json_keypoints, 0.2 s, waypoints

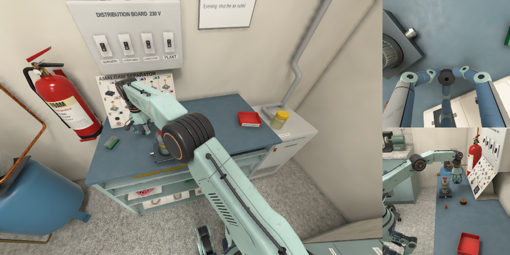R 558 344 69, 1 1 -100, 86 51 1, 30, tips 0 -22 146, 20 11 146, -22 12 146. Base. Head -11 46. Camera 60 194 573, 68 -14 -72, -20 -98 0
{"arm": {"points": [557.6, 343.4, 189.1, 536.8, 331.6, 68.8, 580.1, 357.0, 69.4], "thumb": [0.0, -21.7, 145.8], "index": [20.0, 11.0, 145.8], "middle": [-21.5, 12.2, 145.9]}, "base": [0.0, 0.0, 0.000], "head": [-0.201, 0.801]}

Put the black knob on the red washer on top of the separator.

{"arm": {"points": [554.5, 340.9, 230.0, 539.9, 332.7, 109.9, 570.5, 350.7, 110.1], "thumb": [0.0, -10.5, 141.0], "index": [4.7, 3.5, 138.9], "middle": [-7.3, 3.8, 138.7]}, "head": [-0.203, 0.800]}
